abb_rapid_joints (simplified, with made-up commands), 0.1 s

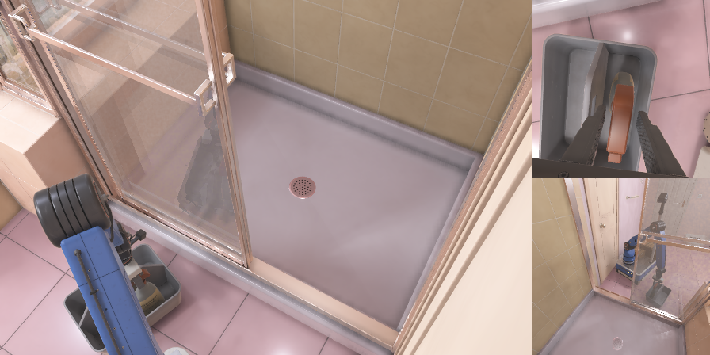R joints -76 43 119 -1 17 77, 424 533 259, 1 1 -100, 0 -100 -1, 46. Camera 355 -342 1852, 34 47 -82, 77 -64 -5
MoveAbsJ [-75.9,43.3,118.8,-1.4,16.9,77.1], v10, fine, tool0;
g_MoveTo 45.8;

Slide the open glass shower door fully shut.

MoveAbsJ [-75.8,39.8,119.3,-1.2,19.9,76.8], v150, fine, tool0;
